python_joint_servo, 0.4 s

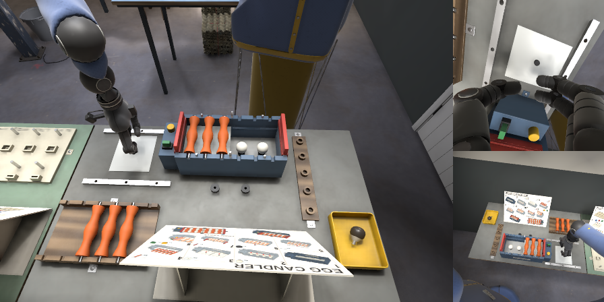R joints 115 52 -128 116 -68 6 -63, 667 -353 916, -1 0 -100, -83 -56 0, 24, tips 0 -24 158, 15 22 160, -15 22 160. Torso joints 692. Base. Camera 1013 112 1570, -52 -20 -83, -34 94 -2
arm.servo_j([2.011, 0.906, -2.232, 2.030, -1.185, 0.107, -1.106])
arm.gripper.move(0.024)
arm.move_thumb(0.000, -0.024, 0.158)
arm.move_index(0.015, 0.022, 0.160)
arm.move_middle(-0.015, 0.022, 0.160)
torso.move(0.692)
base.move(0.000, 0.000, 0.000)

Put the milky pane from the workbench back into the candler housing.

arm.servo_j([1.920, 0.936, -2.202, 1.989, -1.176, 0.042, -1.490])
arm.move_index(0.015, 0.023, 0.160)
arm.move_middle(-0.015, 0.023, 0.160)
